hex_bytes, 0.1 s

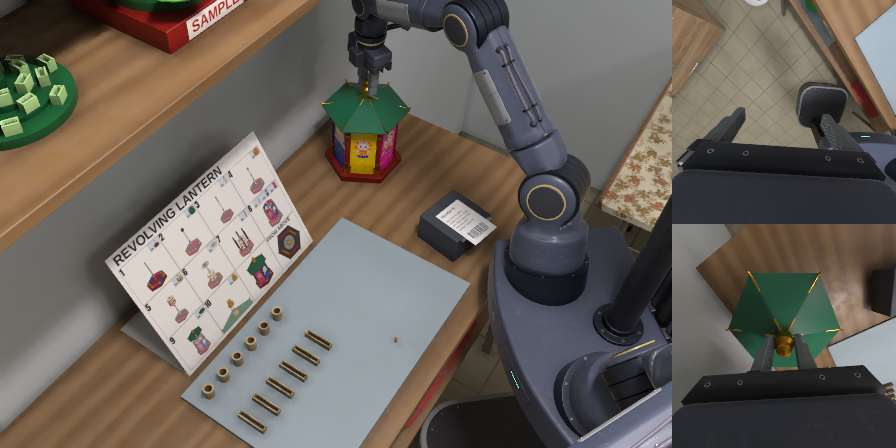R 85 1025 1306, 0 100 0, 52 0 -86, 28. L 199 883 222, 0 100 0, -15 0 99, 110. Base. Camera 1257, 1 76 65, 100 -1 0

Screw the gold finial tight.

800800800800800800C63800800800800800800000800800800
